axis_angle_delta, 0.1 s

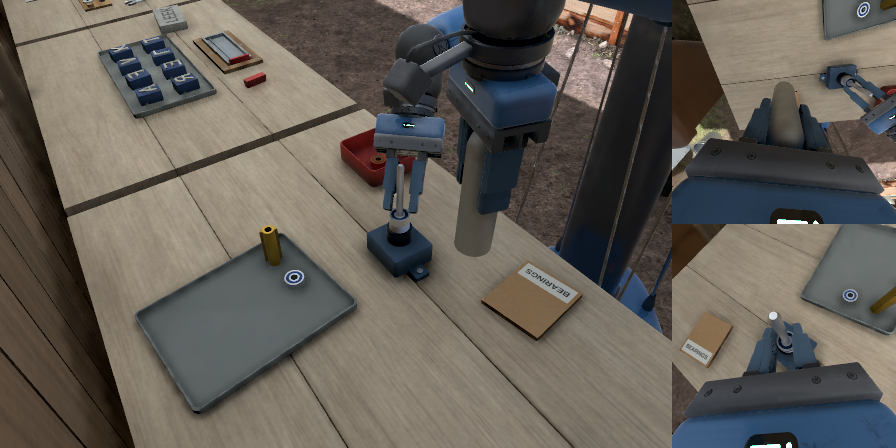R 539 -165 104, 64 31 -70, 44 -90 0, 25. L 636 -4 274, -1 -1 -100, -59 -81 1, 37. Base. Camera 1015 163 591, -53 -52 -67, -65 76 -7

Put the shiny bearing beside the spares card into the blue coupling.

right position: 0.2 -0.1 4.2; rotation: -0.53 0.78 0.34 0.3; gripper: 4.7
left position: 0.1 0.0 0.2; gripper: 2.8
base: 0.0 0.0 0.0
